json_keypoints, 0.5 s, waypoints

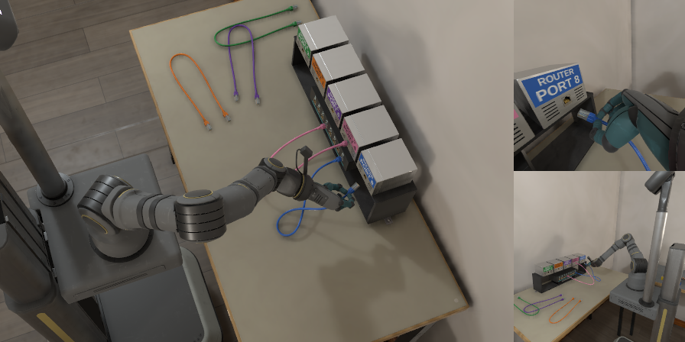R 599 -89 912, 80 16 -57, 23 -97 5, 0, tips 14 34 90, 15 47 93, 6 37 53. Base. Camera 133 -627 2351, 17 42 -89, 94 -35 2
{"arm": {"points": [503.0, -108.3, 980.5, 597.1, -79.5, 911.1, 601.7, -98.9, 912.2], "thumb": [14.3, 33.8, 89.9], "index": [15.3, 47.0, 92.8], "middle": [5.6, 37.4, 52.7]}, "base": [0.0, 0.0, 0.000]}

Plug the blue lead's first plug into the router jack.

{"arm": {"points": [495.0, -108.1, 1010.1, 589.0, -79.1, 940.6, 593.7, -98.7, 941.6], "thumb": [20.1, 59.3, 67.4], "index": [23.5, 19.0, 65.8]}}
